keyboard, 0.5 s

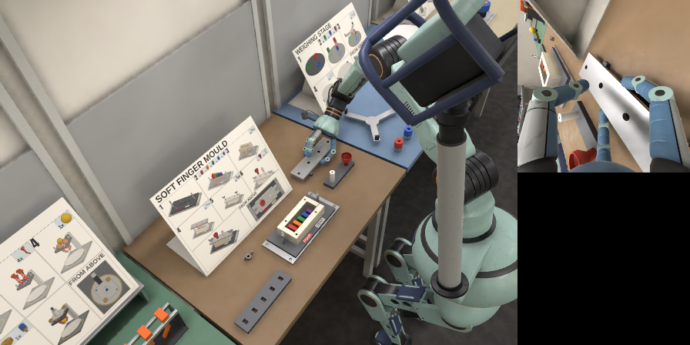R 63 1110 1098, -50 61 -61, 38 79 48, 57, tips 0 -33 146, 34 18 148, -33 19 148. Base. Camera 1146, -9 73 68, 99 12 0

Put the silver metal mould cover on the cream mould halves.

> r29 s2 x14 index -4 -2 -1 middle 4 -2 -1
